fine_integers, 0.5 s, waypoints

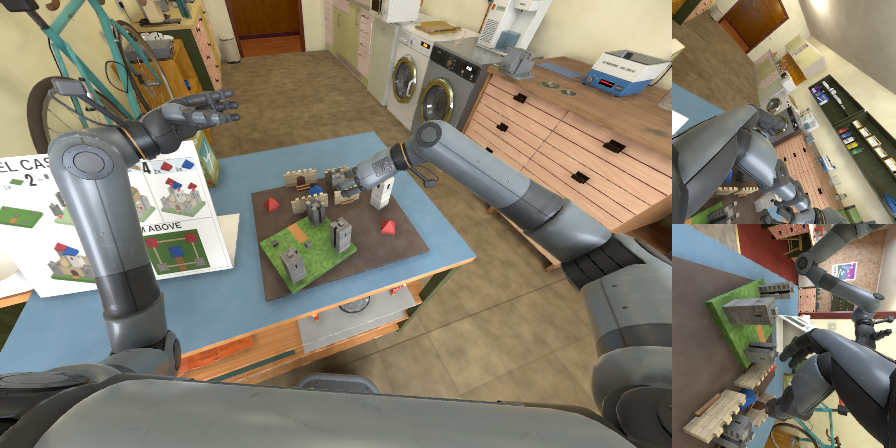R 603 -18 172, 54 47 -70, -66 75 0, 61, tips 16 8 123, 27 86 124, 6 85 124, -13 40 67. L 549 240 394, 27 -96 3, -95 -26 15, 96, tips 17 13 122, 29 -106 123, 6 -107 125, -18 -107 121. Base. Head 3 52. Camera 126 4 590, 62 4 -78, 6 -100 0
60267,-1822,17242,-8310,22284,3519,6073,1627,822,12334,2710,8551,12427,560,8541,12403,-1309,4017,6685,54854,23956,39438,14292,-9252,13174,9600,1686,1262,12196,2906,-10595,12350,560,-10687,12460,-1799,-10703,12098,0,0,0,582,8998

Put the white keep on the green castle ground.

66666,-13205,15652,-8025,21187,3994,6099,1633,848,12335,2673,8517,12427,560,8510,12406,-1327,4015,6696,54822,23981,39447,14291,-9254,13180,9600,1683,1261,12196,2905,-10594,12350,560,-10686,12460,-1800,-10704,12098,1,-1,-1,579,8997
